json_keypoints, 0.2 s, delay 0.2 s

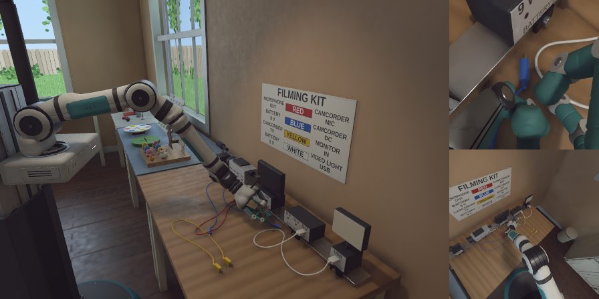R 844 -65 40, 70 -43 -57, -70 -26 -66, 28, tips 0 23 110, 26 -8 108, 11 15 146, 16 -18 82, -17 -5 146. Base. Camera 625 -966 649, 6 94 -34, 100 -7 -2
{"arm": {"points": [760.5, -13.7, 108.9, 861.2, -58.7, 55.9, 827.7, -71.1, 24.3], "thumb": [0.0, 22.9, 110.3], "index": [26.1, -8.2, 108.1], "middle": [10.8, 14.9, 146.5], "ring": [15.9, -18.3, 81.7], "little": [-17.3, -5.2, 146.2]}, "base": [0.0, 0.0, 0.000]}

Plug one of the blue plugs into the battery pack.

{"arm": {"points": [777.1, -23.9, 85.6, 878.6, -68.6, 33.5, 843.9, -81.5, 0.5], "thumb": [0.0, 28.0, 100.4], "index": [26.2, -8.2, 108.0], "middle": [11.1, 15.0, 147.4], "ring": [12.6, -17.2, 93.0], "little": [-17.4, -5.3, 146.2]}, "base": [0.0, -0.2, 0.000]}
